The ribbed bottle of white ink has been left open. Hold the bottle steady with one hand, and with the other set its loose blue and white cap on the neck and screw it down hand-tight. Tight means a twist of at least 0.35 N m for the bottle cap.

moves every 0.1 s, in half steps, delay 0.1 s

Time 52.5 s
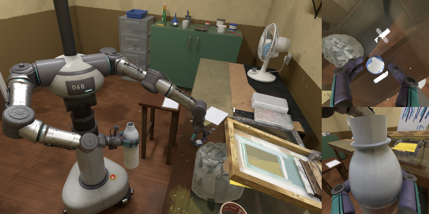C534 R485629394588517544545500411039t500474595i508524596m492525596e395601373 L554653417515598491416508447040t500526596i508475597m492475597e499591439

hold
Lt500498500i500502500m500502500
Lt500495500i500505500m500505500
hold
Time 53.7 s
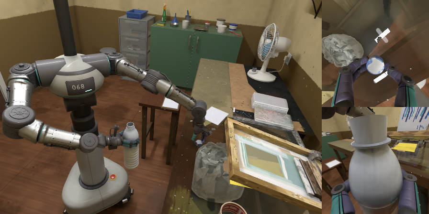C534 R485629394588517544545500411039t500474595i508524596m492525596e395601373 L554653417515598491416508447026t500519596i508483597m492482597e499592439

hold
Li500509498m500509498
hold
hold
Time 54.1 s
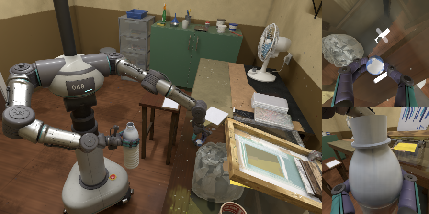C534 R485629394588517544545500411039t500474595i508524596m492525596e395601373 L554653417515598491416508447024t500518596i508483597m492483597e499592439

L500478500492500490500
L496454500486498478500
L487430498478496469500
L483416498474494462500e458384494
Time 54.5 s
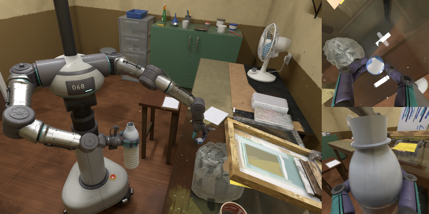C534 R485629394588517544545500411039t500474595i508524596m492525596e395601373 L554646417526595484417513445024t500518596i508483597m492483597e493576435

Rt500528491m500473490 L476418497477492462500
L472428499479492466500
L463428495483494477500
L449422490491496496500
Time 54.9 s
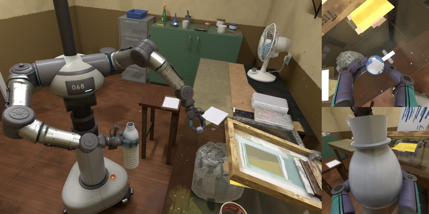C534 R485629394588517544545500411039t500474595i508524596m492525596e395601373 L549628416551581470426523437024t500518596i508483597m492483597e488553445

L439422486496496505500
L430426481495494507500
L425436480493494513500
L419446478495496516500e410480486
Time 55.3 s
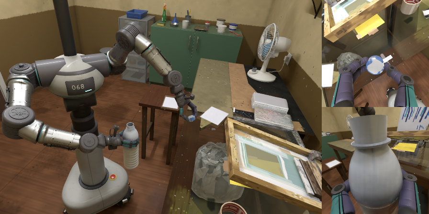C534 R485629394588517544545500411039t500474595i508524596m492525596e395601373 L535611412549581467427518434024t500518596i508483597m492483597e467545439

L414456477500496521500e421482498
L410466477504496523500e430484506
L407476476504496523500e439486513
L406482474504496523500e450484521
